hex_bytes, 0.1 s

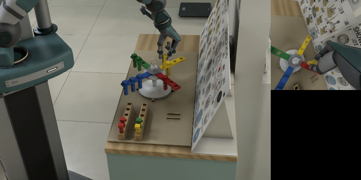R 57 867 1407, -32 93 -17, 87 36 34, 4, tips 15 33 124, 16 60 125, 7 45 63. Base. Camera 1061, -4 59 81, 100 6 0

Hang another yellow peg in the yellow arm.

89391A7997EC7BC784FFF800800800800800800800800800800800800
